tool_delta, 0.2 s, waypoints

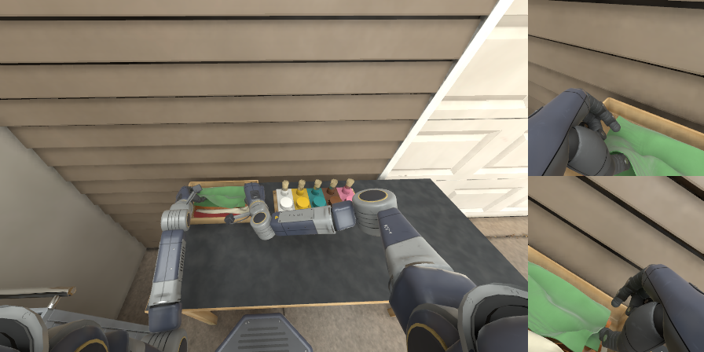R -71 596 467, -21 82 53, -11 -56 82, 18, tips 15 24 124, 16 70 126, 6 43 74, -10 41 66, -21 39 60. L -270 597 467, 32 76 57, 76 16 -64, 16, tips 15 -25 124, 15 -69 126, 6 -43 74, -10 -41 66, -21 -39 59. Base. Camera 671, 0 72 70, 100 0 0

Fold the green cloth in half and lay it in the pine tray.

R500500499500500500499t500500500i500500500m500500500r500500500l500500500 L499499498500500500501t500500500i500500500m500500500r500500500l500500500 B500500500
